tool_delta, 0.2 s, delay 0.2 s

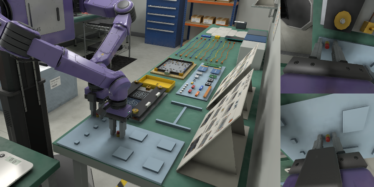R -64 573 825, 1 100 0, 90 0 -43, 31. L -164 574 966, 0 100 0, 90 0 -44, 31. Base. Camera 597, 2 44 90, 100 -4 0

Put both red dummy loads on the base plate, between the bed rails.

R500500500500500500469 L500500500500500500469 B500500500
